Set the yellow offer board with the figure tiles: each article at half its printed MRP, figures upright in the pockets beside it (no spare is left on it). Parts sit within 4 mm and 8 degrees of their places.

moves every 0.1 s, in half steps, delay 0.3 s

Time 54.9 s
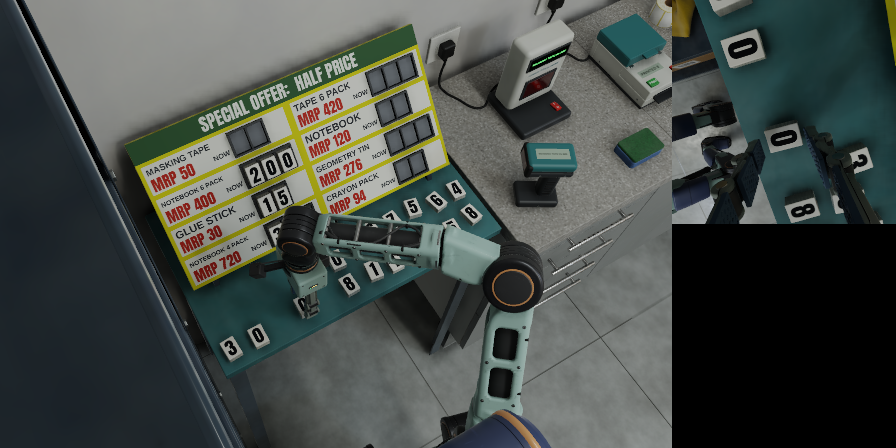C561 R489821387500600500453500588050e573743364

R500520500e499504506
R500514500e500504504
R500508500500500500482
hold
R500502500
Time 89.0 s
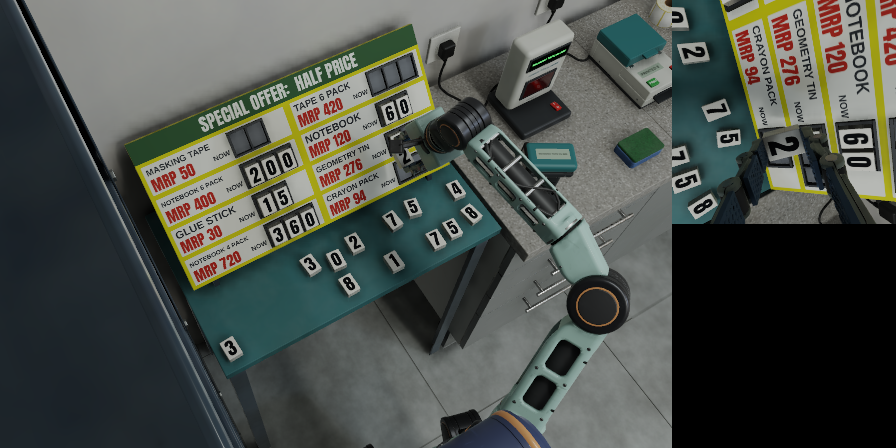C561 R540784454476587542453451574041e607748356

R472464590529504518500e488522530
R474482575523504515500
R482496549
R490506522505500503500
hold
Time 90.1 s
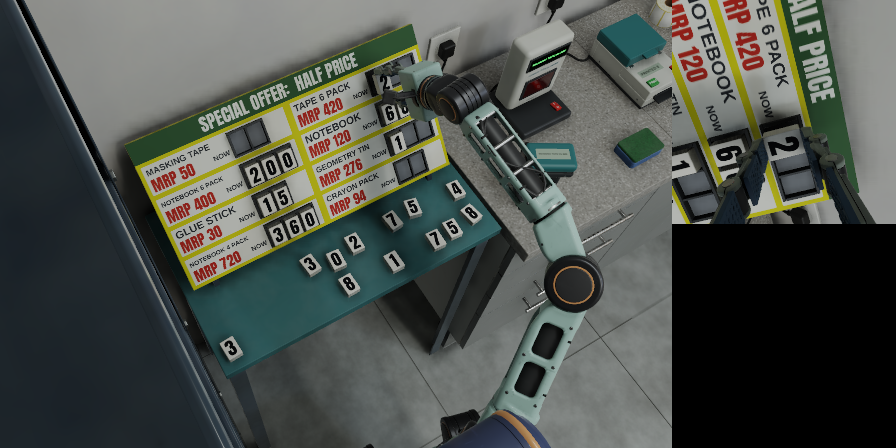C561 R531770484463565567468424556041e601755368

R494512510
R498508508
R498504503500500500510
R499500502500500500509
R499500502
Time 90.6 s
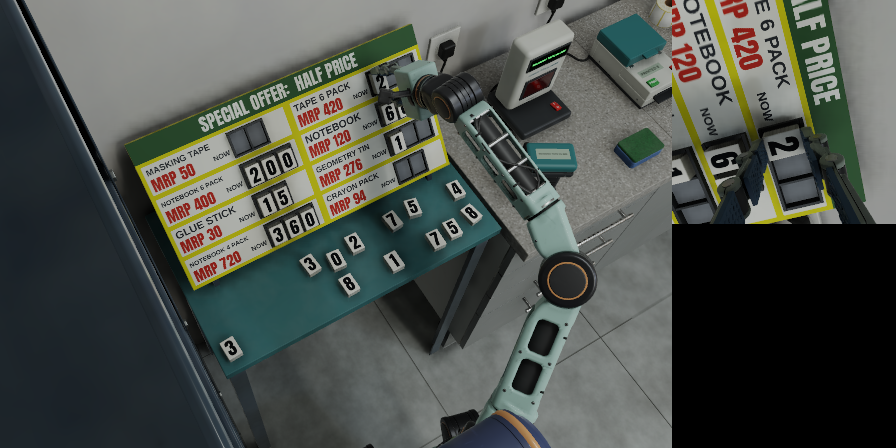C561 R529773487463565567468424556041e600757370

hold
hold
hold
R507490488
R513480477499502502500
R514480467491510509500
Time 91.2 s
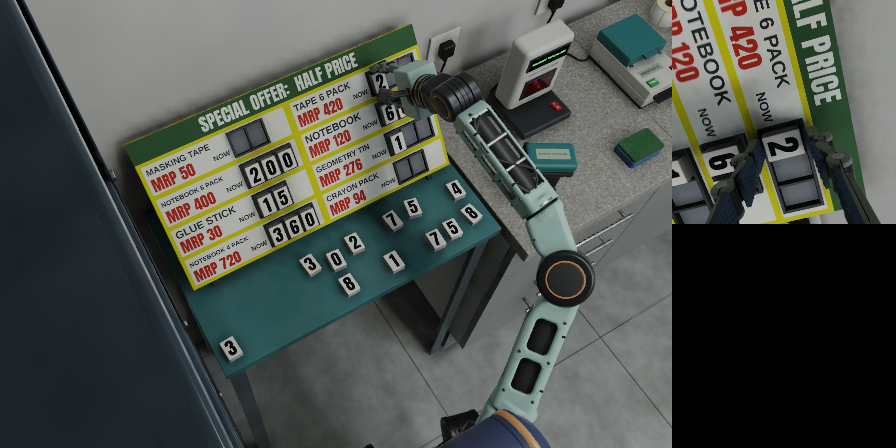C561 R529774487463565567468424556050e599757370

R511494465480522516500
R507504458472530521500
R509512452467534525500
R509518452467538525500e506482478
R506522453468538524500
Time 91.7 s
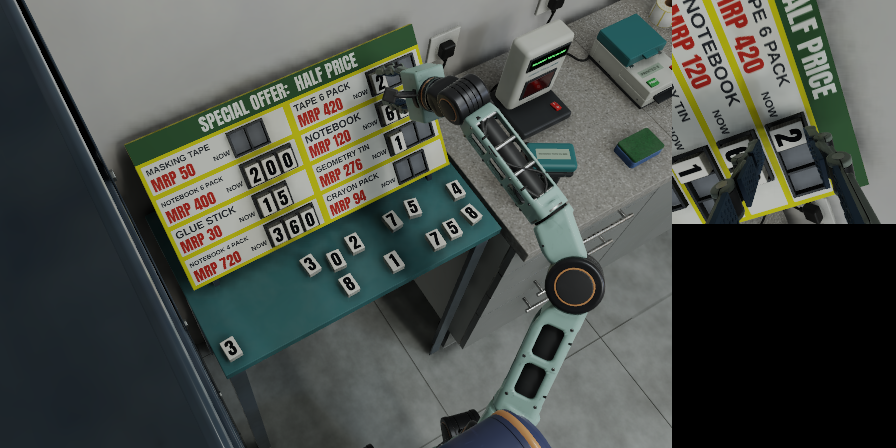C561 R532770481464567565478426564050e601753366

R503522454469538522500
R506522453469540522500
R504524452470542520500
R505526455471542518500
R504526456471542518500
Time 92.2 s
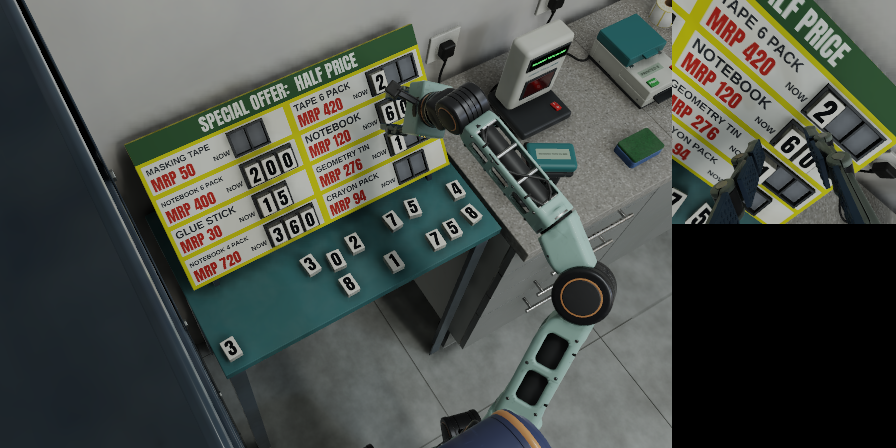C561 R533775468469577556520447583050e602747359

R504526456471544518500e495486481
R503526454472546517500
R502528455473546515500
R502530455473546515500
R504530456475546516500
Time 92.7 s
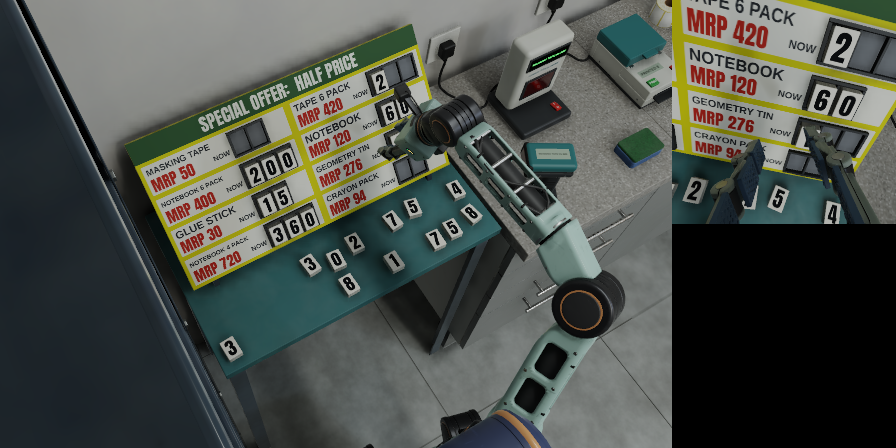C561 R535782455475585546561477576050e600741352

R504528456477548512500
R501528457476548510500
R500530459476548510500e483488486
R505530459477548508500e485490487
R504530456477550508500e481488485
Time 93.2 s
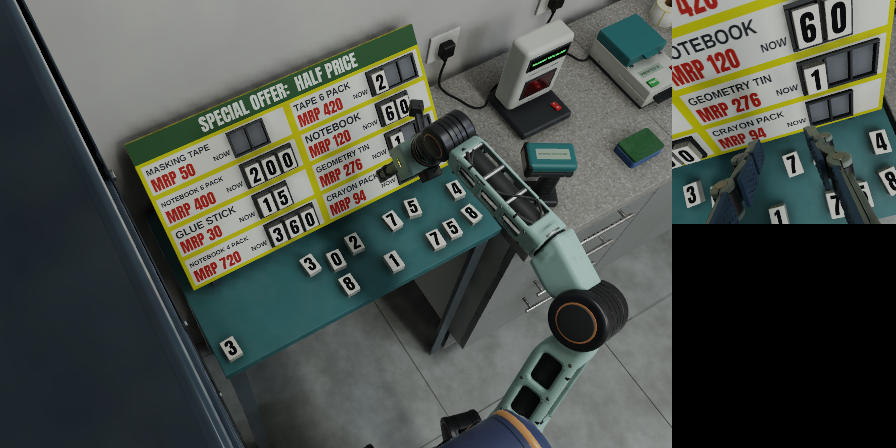C561 R535790443481591536590502543050e596735344

R500530459480550507500
R502532460481550505500
R502534460480550503500
R502534460480550503500
R502534460481552501500
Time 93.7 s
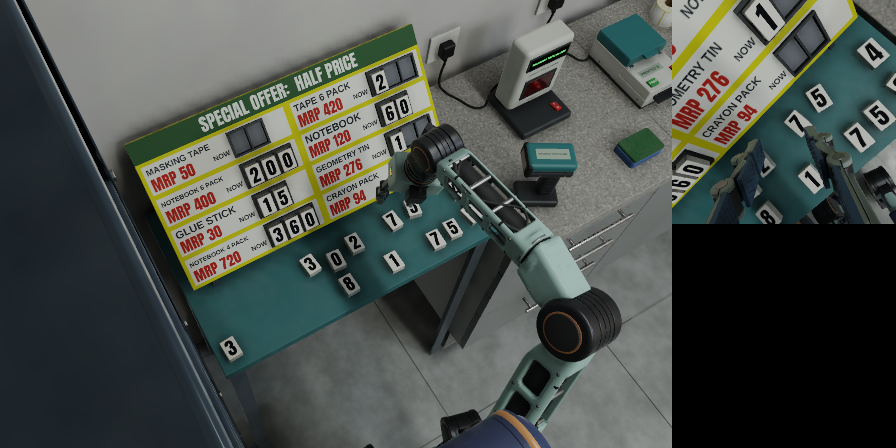C561 R536798433486596525599514500050e590731339

R501534462484552500500e484496496
R501538462484552500500
R503538465485552498500
R501538466484550496500
R500538475487546495500
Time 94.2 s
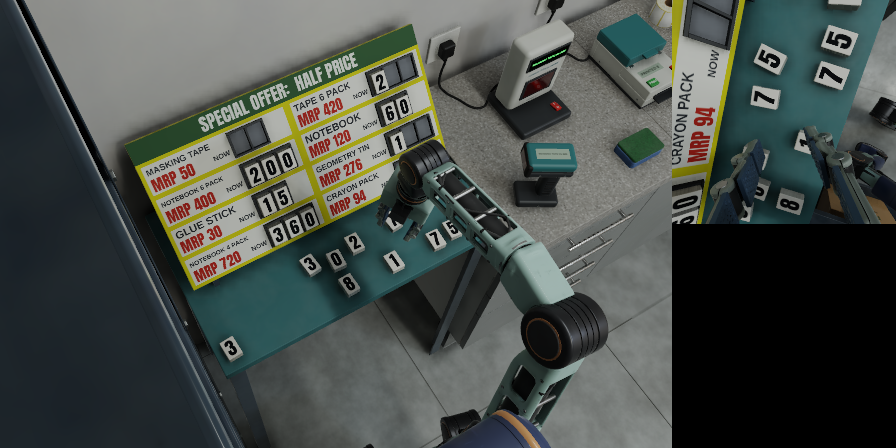C561 R536807421493599513586512451050e584729336

R500534484490538497500
R500524491495522497500
R500516496
R500508500
hold
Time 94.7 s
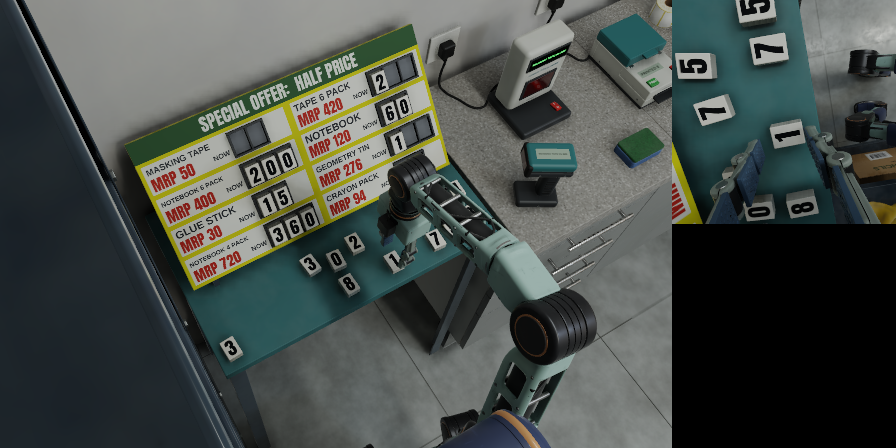C561 R536818413500600501552501415050e580729338

hold
hold
R500510500
R501520498
R501522498e510504510
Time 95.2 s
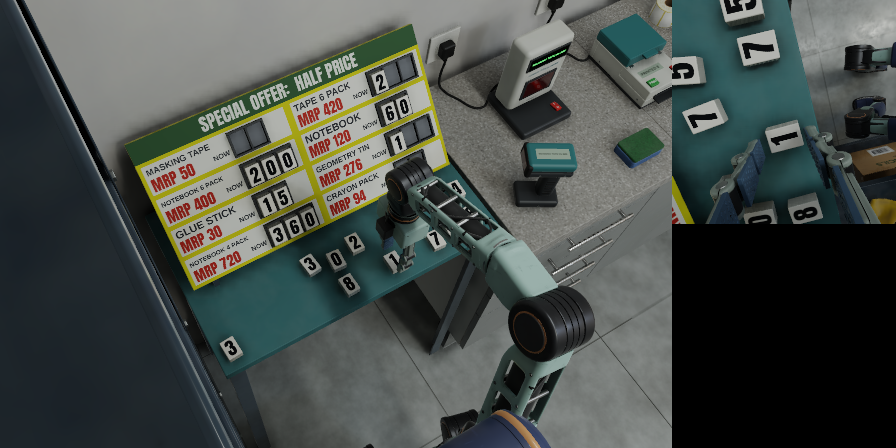C561 R537821412501600500550500413050e580729339

R500520500e510506510
R502514501e503504506
R500506500500500500482
R500502500
R500504500
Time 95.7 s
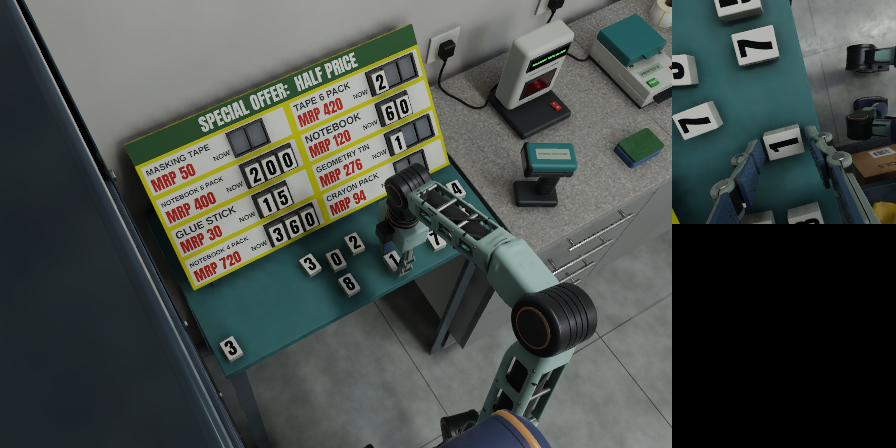C561 R537825412500600500550500413050e581730341

hold
hold
R500480500
R501456503502500501500
R503438520509500505500
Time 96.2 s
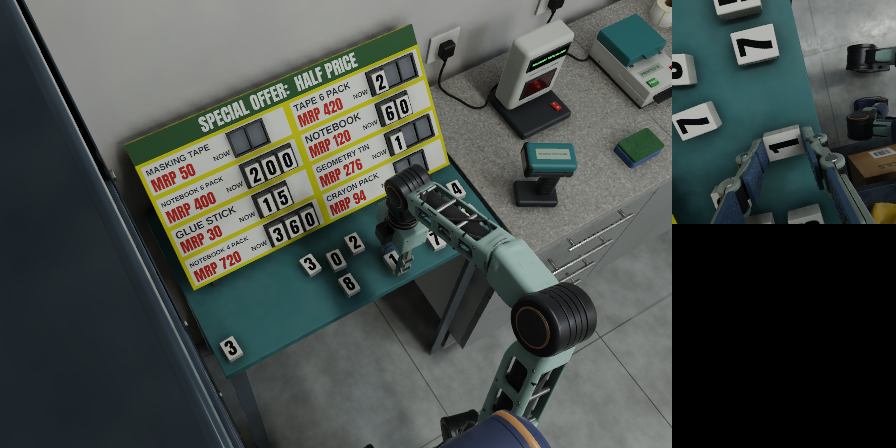C561 R537826412501600500550500413041e581730341

R504432539516500509500
R505428560521500512500
R505424576524500514500e513498493
R508426585526500515500e519504504
R508426592528500516500
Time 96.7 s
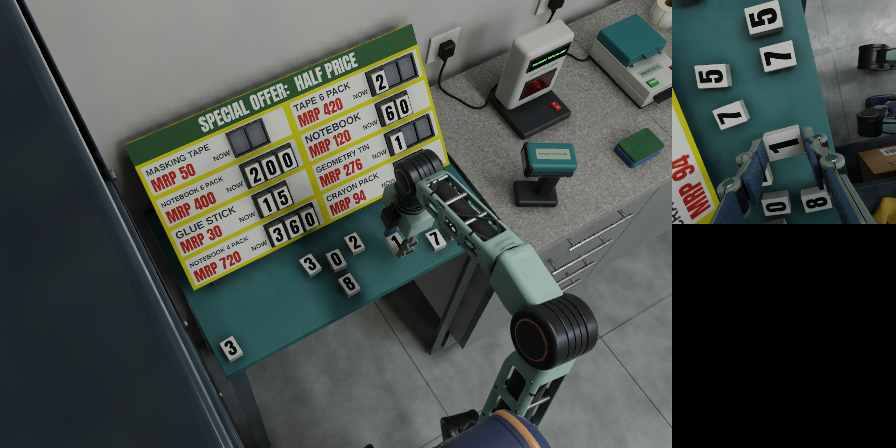C561 R537812418496600509549510414041e580728336

R506432591528500516500
R507434593528500516500
R506434595528500516500
R505436597528500516500
R504440599530500517500e522522538
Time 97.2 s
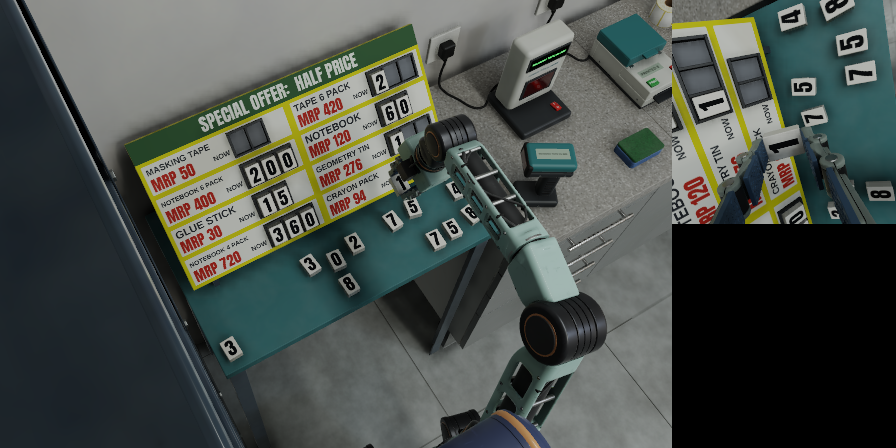C561 R539792442482593532546536419041e584729337

R503442600530500517500e523526540
R502448599528500516500e516528546
R498452602528502516500e509532549
R494470593526502515500
R492486576522500510500
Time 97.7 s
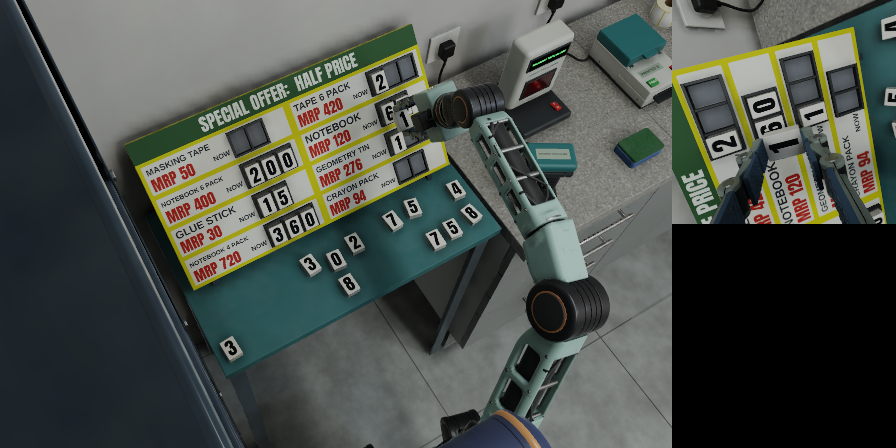C561 R541775469469579554539562432041e589735348

R493498549513500505500
R494506519505500503500
R495504504
hold
hold
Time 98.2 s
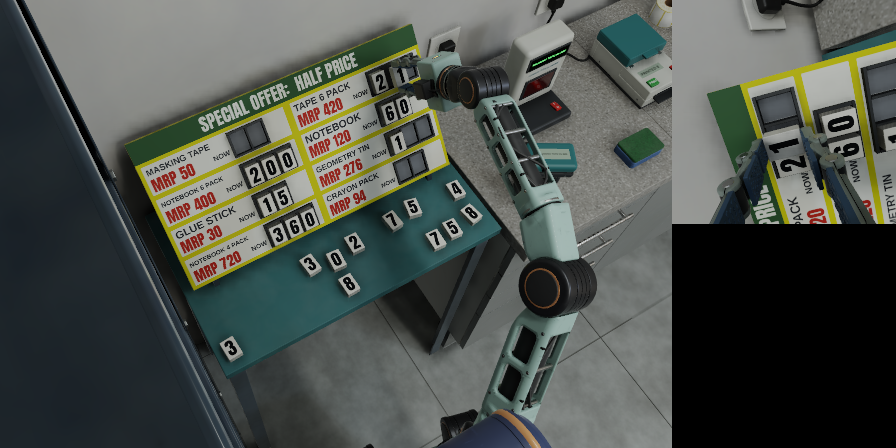C561 R539770489463565566533576443041e590743360

hold
R495508504500502500500
R493516512
R492516514
R495512513
R496506507
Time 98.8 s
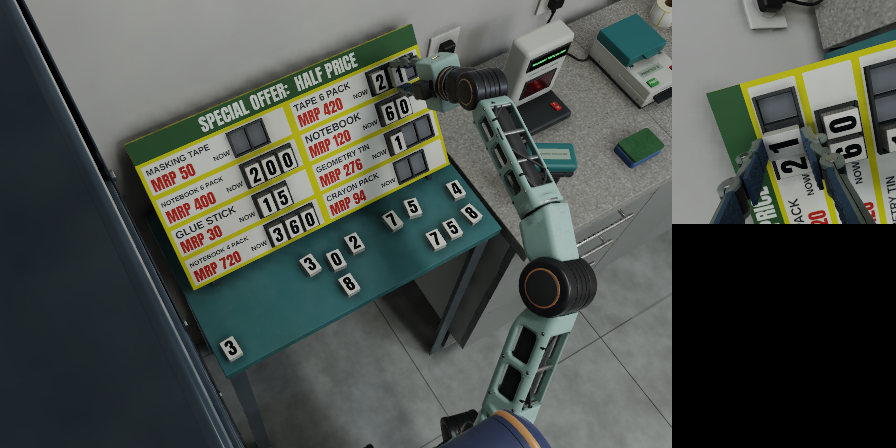C561 R539771489463565566532576444041e590744360

R498504503501500498510
R499502502501500498509
hold
hold
hold
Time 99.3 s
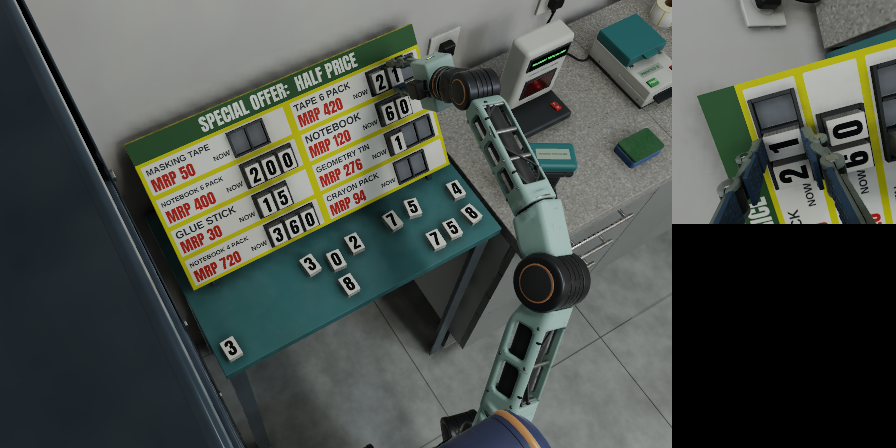C561 R537774492463565567532576444044e589745363

hold
hold
R506488490
R514476476498500499500
R524462454490502497500
R528460438479504493500
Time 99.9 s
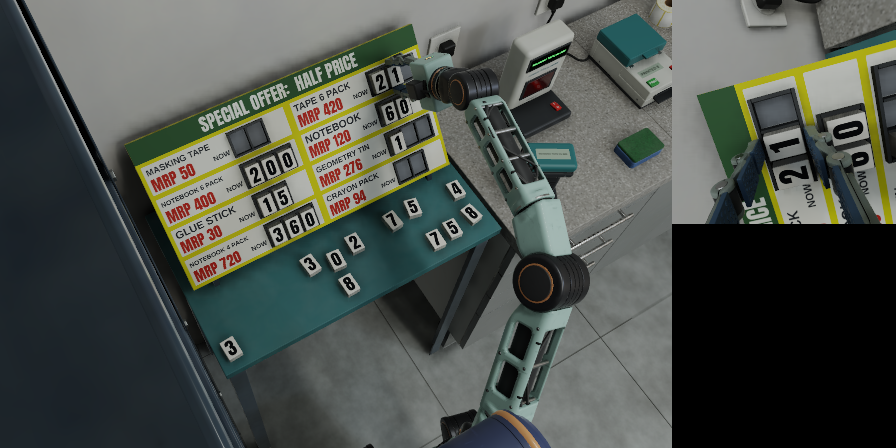C561 R537774492464565567532576444050e588745363

R534474416471506491500e491478475
R533500399466506488500e496476466
R529532399465506485500
R519562405464506487500
R514586418464508487500
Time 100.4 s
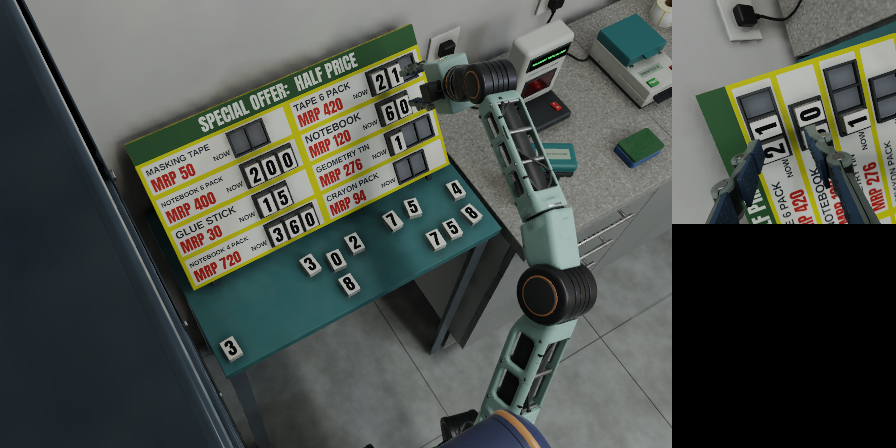C561 R545766475469577557534564431050e588740356

R511600431463508484500
R504610445463508484500e495510520
R502612455465508485500
R500612468467508486500
R498612476468506484500
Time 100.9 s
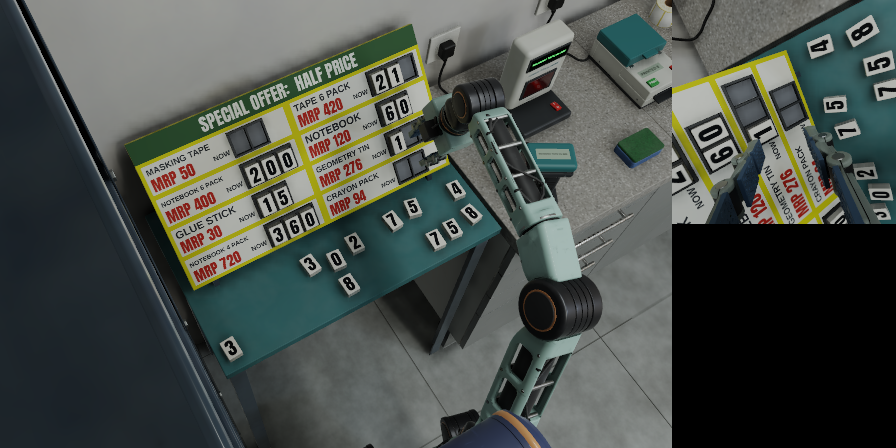C561 R549783454482592534535538414050e586734348

R498602487472506484500
R498586495477506487500e489542556
R499554497488504493500
R500524500
R501506498
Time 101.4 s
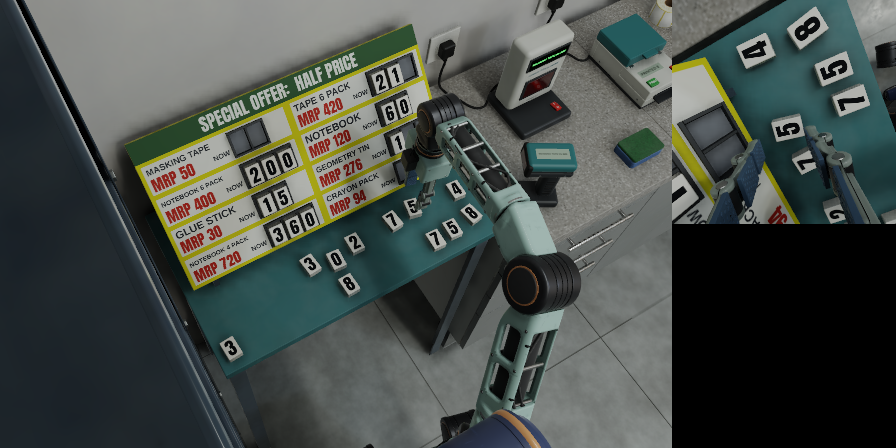C561 R549815446498600503531503405050e583742361

hold
hold
hold
R500510500
R500520500
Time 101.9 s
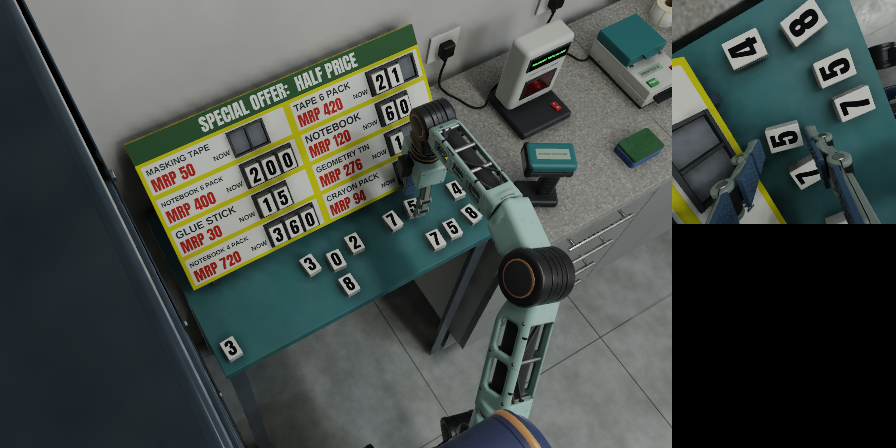C561 R549821446500600500530500405050e583745365

R500522500
R500520500
R500514500
R500508500500500500482
hold
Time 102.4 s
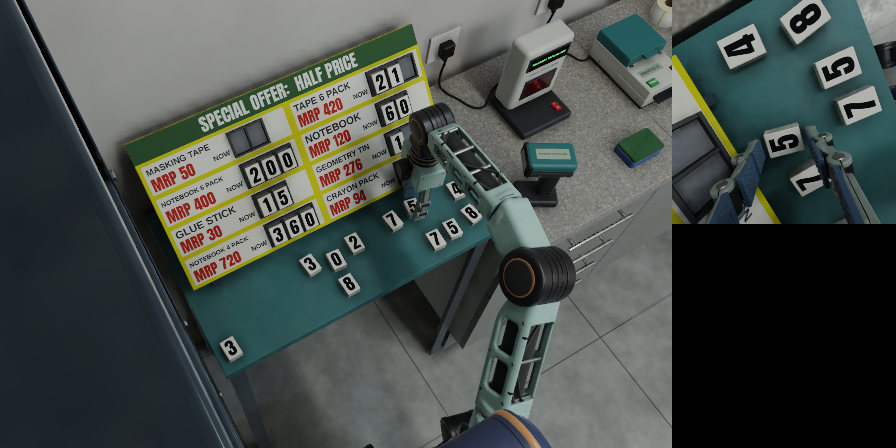C561 R549824446500600500530500405050e583746365

R500502500
hold
hold
R500480500
R497456501502500501500
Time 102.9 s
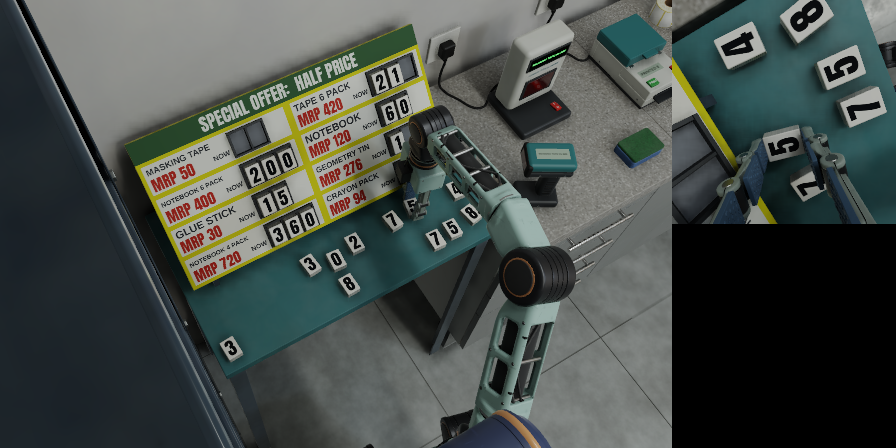C561 R549826446500600500530500405041e583746366

R478438499509498505500
R456432496516496509500e497472464
R437426494521494512500
R418422495524492514500
R409426495526492515500
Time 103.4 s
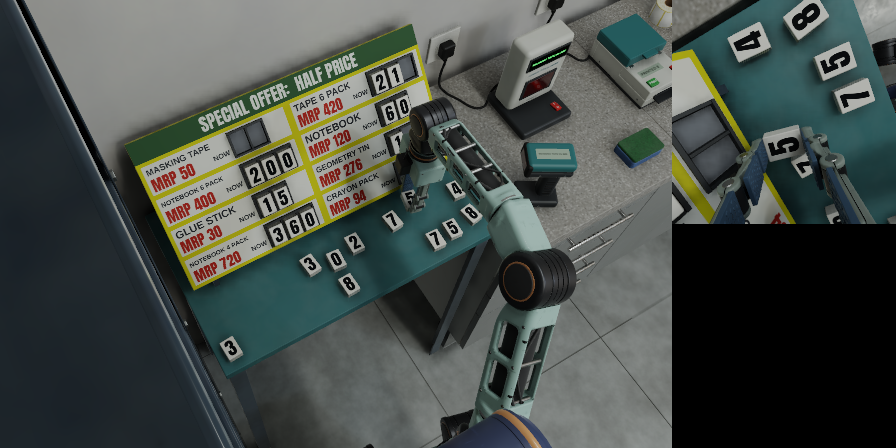C561 R545816446498600504531505405041e582743363

R406430496528494516500
R405432497529494514500e482474458
R402432498529492514500e483480465
R402436498527492513500e479482468
R402438498527492513500e477484471
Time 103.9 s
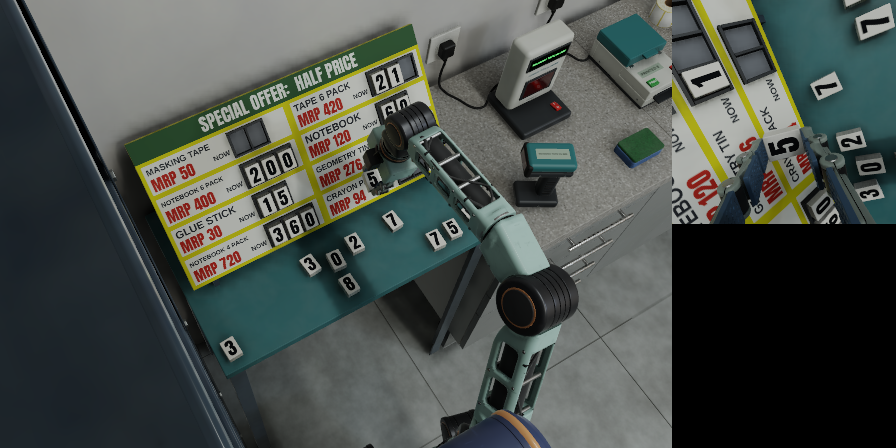C561 R522796445484595528535532412041e578734350

R399440501529494514500e475488475
R400442503529494514500e474492481
R397444504530494512500e471494491
R397450509530494512500
R406466516528494511500
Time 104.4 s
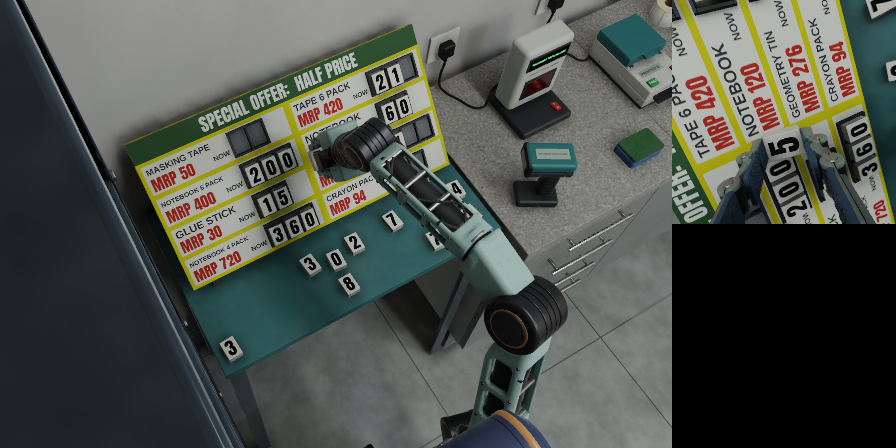C561 R495779444472582550535557426041e572730343

R426484521523496508500
R456498517
R484508512
R500506509502500501500
R501502503
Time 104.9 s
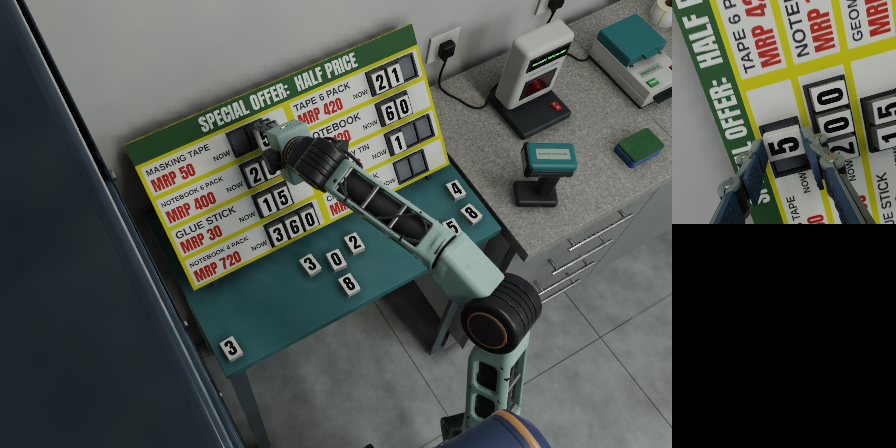C561 R470769448463566566533575443041e563730343

hold
hold
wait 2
R496508507
R493516512501502498500
R492516514
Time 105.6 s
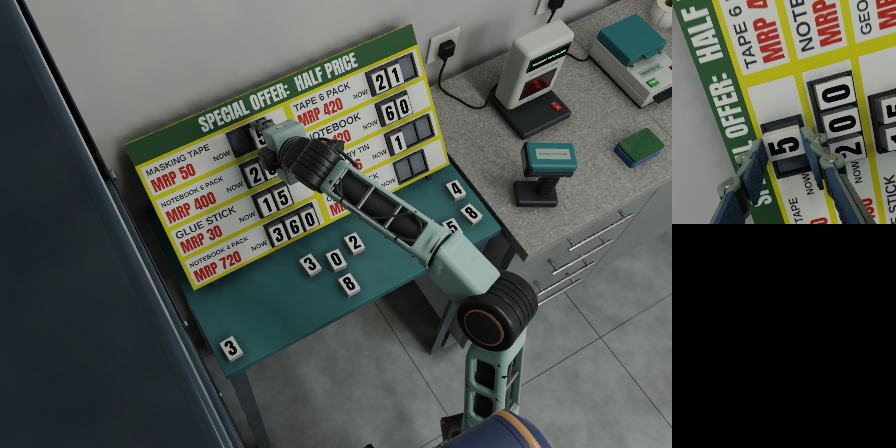C561 R470770449462565566532576444041e562731345

R493510512
R497506510
R500504504500500500510
R499502502500500500509
R499502502
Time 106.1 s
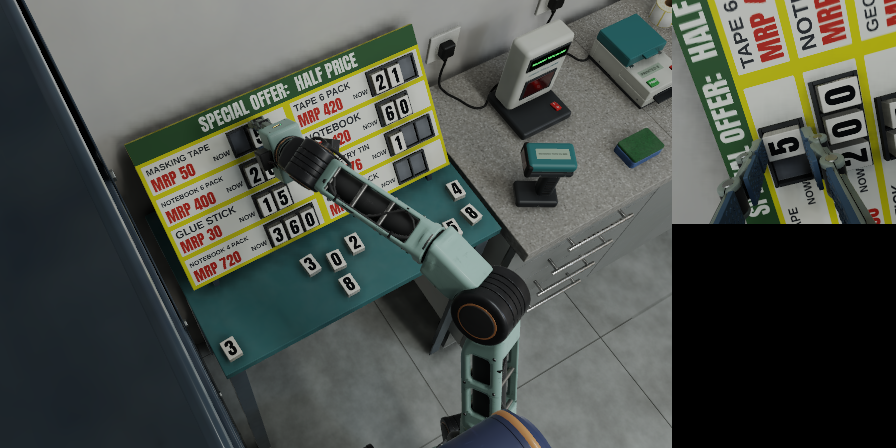C561 R468773452464565567532576444041e560732347

hold
hold
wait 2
R507488488
R515478474498500499500
R528480454490500494500
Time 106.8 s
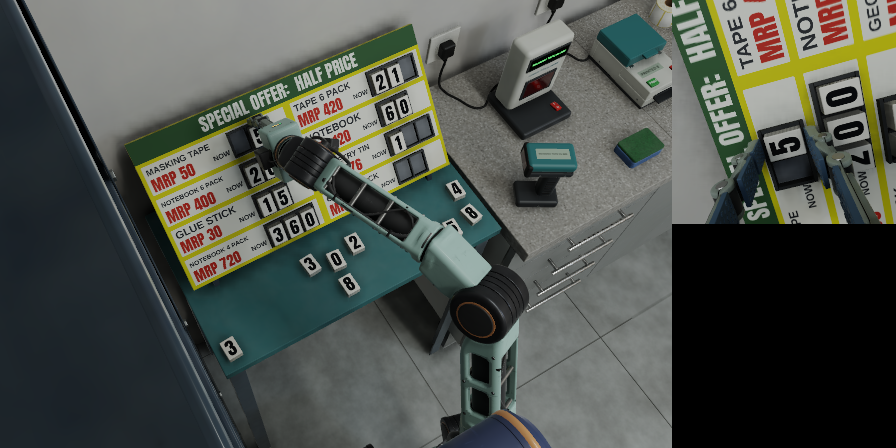C561 R468774453464565567532576444050e560733348

R537496434478498486500
R545524420471496479500e516492484
R546554414464496478500
R546580418461496476500
R543588423461494476500
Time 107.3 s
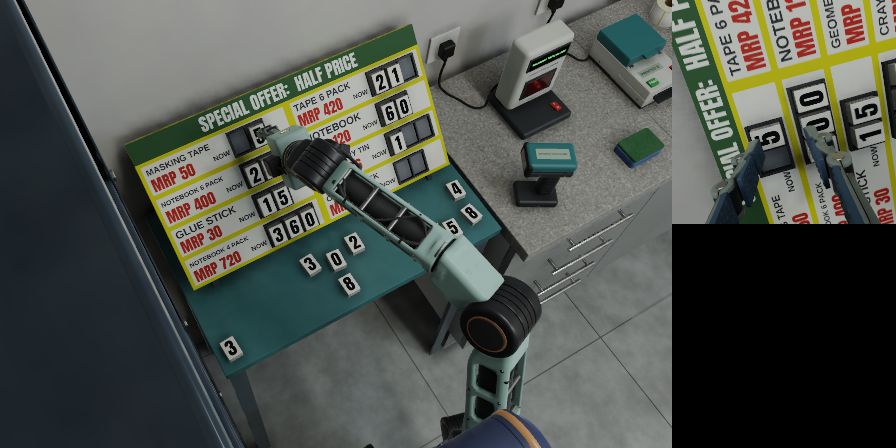C561 R475771441468573560538568437050e562729342

R539596430461494476500
R536602435461494476500e500518541
R530606443461494476500e496526555
R526606453462496478500e491534561
R519598467467496481500e485538563
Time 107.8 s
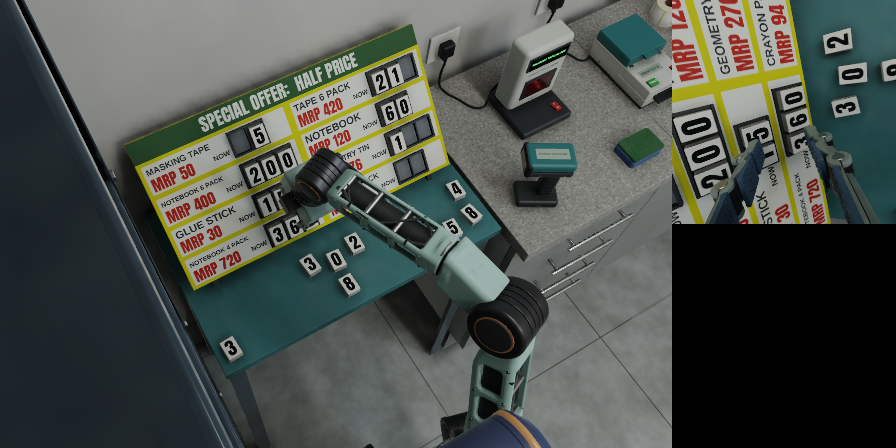C561 R486793420484594529552534421050e565729341

R512584479474496485500e485538560
R505552491486498492500
R503524499495500497500
R500508500
hold
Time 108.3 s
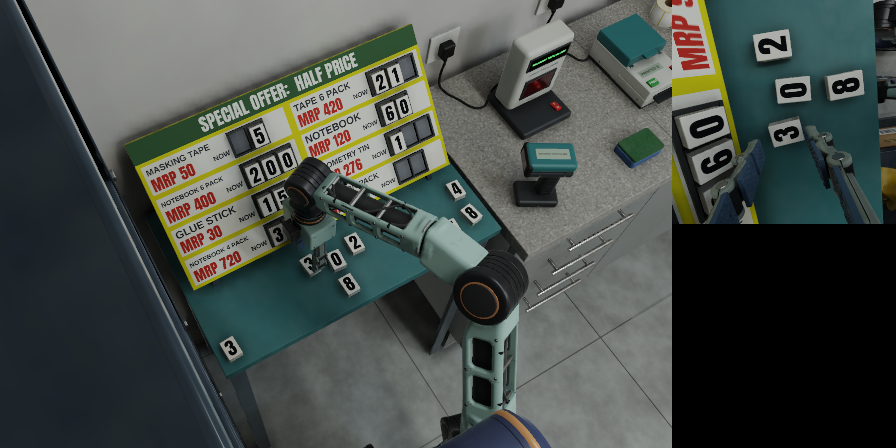C561 R491817410499600502558502419050e562738357

hold
hold
R501508498
R503518499
R502522501
R500520500
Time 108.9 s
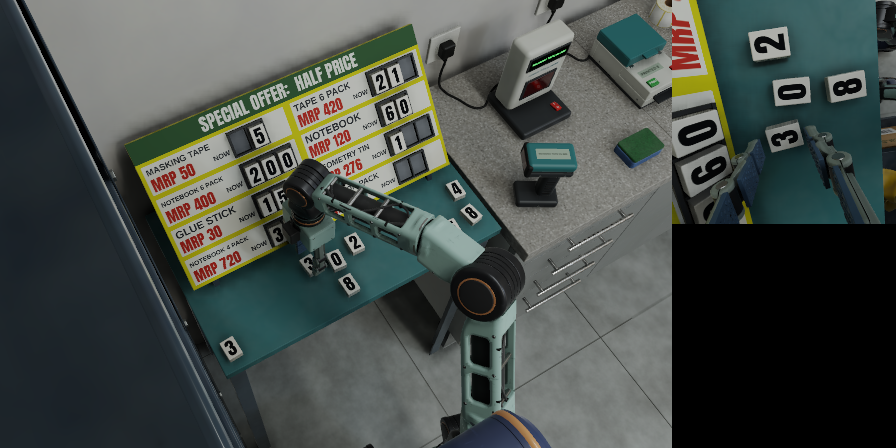C561 R492821410500600499558500419050e562739359

R498514499
R500508500500500500482
hold
R500502500
R500502500
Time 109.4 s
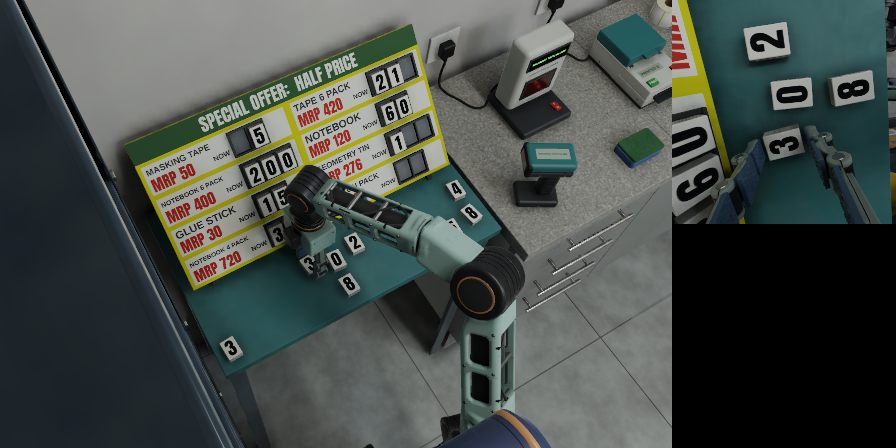C561 R492825410500600499558500419050e562740359

hold
hold
hold
hold
R500480500
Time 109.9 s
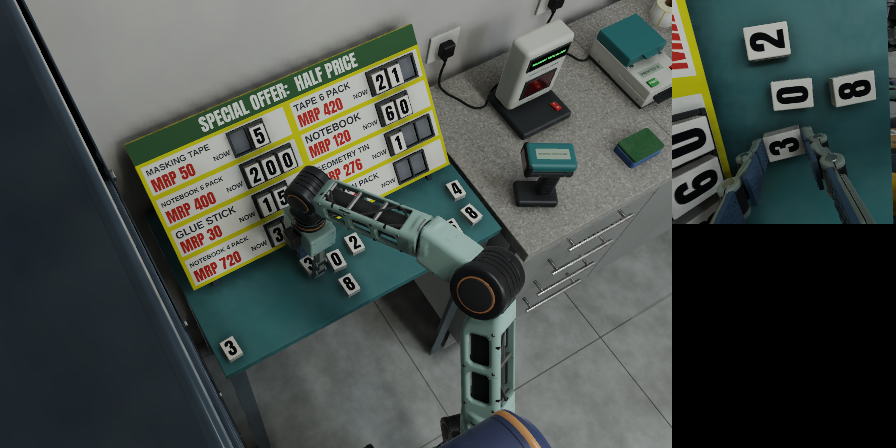C561 R492826410500600499558500419041e562740360

R505456503502500501500
R524440518509502505500
R546440537519502511500e543468453
R569444557525504516500
R583448569529504518500
R586454576530504517500
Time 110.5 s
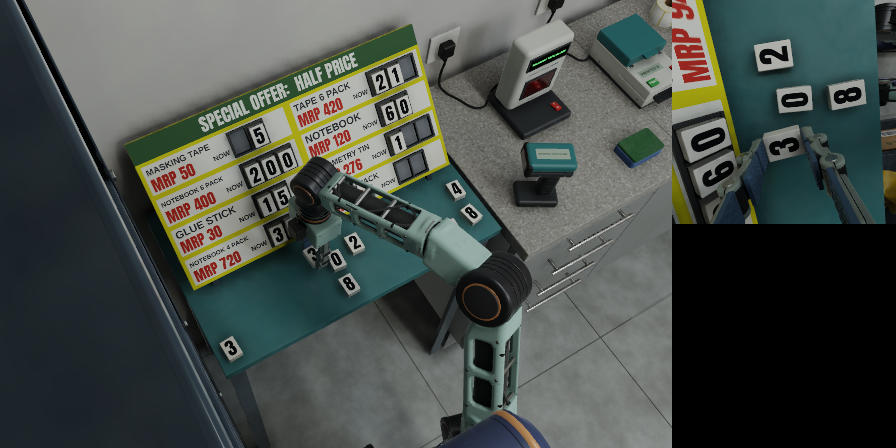C561 R494818412499600502558503418041e563737356

R589458578530504517500e539478439
R590462580530504517500e537484450
R593466584531504518500e534490460
R587470583530504519500e536496472
R588472584530504519500e546504487
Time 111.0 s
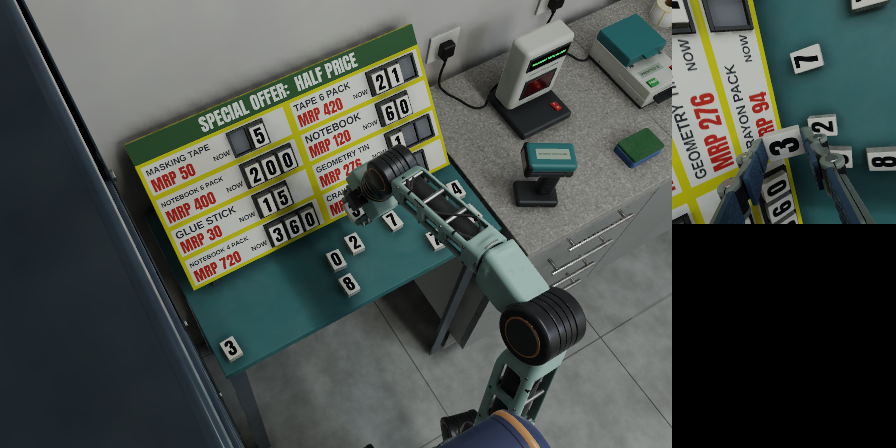C561 R518803433481593531551536422041e577728338

R586476587530504519500e560514504
R583482590529504518500
R567494586527504517500
R548506575523504515500
R520510546
